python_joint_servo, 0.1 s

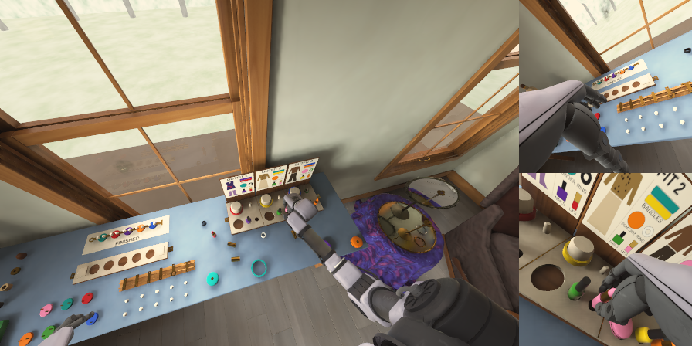R joints -6 14 91 -2 -51 27, 445 -393 58, 0 0 -100, 93 -35 0, 13, tips 15 33 124, 22 62 125, 5 60 125, -12 43 56, -28 40 51. L joints -13 43 124 28 -68 24, 430 400 239, 0 0 -100, -100 0 0, 96, tips 15 12 123, 26 -105 124, 5 -106 125, -16 -106 122, -40 -102 103. Torso joints 584. Base. Camera 219 -43 908, 47 -35 -81, -59 -81 0
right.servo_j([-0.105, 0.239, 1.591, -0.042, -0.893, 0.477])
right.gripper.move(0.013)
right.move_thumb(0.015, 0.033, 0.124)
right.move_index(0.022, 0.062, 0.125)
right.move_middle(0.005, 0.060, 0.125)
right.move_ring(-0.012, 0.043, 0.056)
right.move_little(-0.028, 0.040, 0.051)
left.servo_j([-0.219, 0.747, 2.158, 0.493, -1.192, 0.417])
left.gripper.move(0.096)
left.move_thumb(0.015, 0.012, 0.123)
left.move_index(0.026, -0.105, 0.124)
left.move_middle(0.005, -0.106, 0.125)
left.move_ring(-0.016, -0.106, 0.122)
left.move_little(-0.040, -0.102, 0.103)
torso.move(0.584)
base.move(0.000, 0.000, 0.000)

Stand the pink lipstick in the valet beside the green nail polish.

right.servo_j([-0.106, 0.241, 1.591, -0.043, -0.893, 0.475])
right.gripper.move(0.000)
right.move_thumb(0.016, 0.042, 0.121)
right.move_index(0.022, 0.056, 0.123)
right.move_middle(0.005, 0.056, 0.123)
right.move_little(-0.027, 0.040, 0.051)
left.servo_j([-0.220, 0.748, 2.158, 0.494, -1.191, 0.418])
